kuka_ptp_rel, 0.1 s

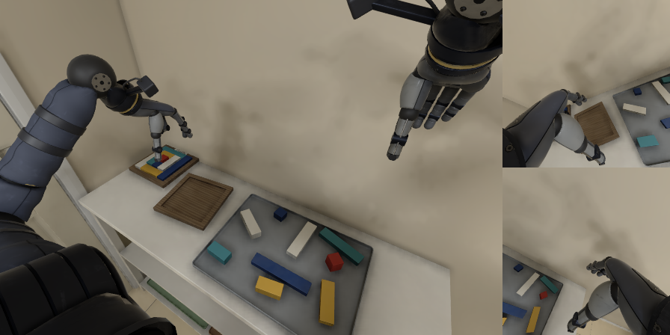R joints 114 9 -77 90 -103 100 -101, 505 55 1303, 0 0 -100, 100 0 0, 96, tips 15 -12 123, 21 106 124, 4 106 125, -13 107 122, -28 104 102. L joints -22 67 56 114 77 -91 23, 397 510 1158, 2 -18 -98, -97 -25 2, 96, tips 15 12 123, 24 -105 124, 6 -106 125, -10 -40 66, -21 -39 60. Torso joints 769. Base. Camera 118 52 1491, 62 47 -63, 60 -80 0

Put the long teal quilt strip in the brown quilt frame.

R: PTP_REL {A1 0.06, A2 -0.01, A3 0.04, A4 -0.10, A5 0.04, A6 0.03, A7 -0.08}
L: PTP_REL {A1 3.07, A2 -2.16, A3 -4.86, A4 -1.02, A5 -2.76, A6 1.17, A7 0.50}
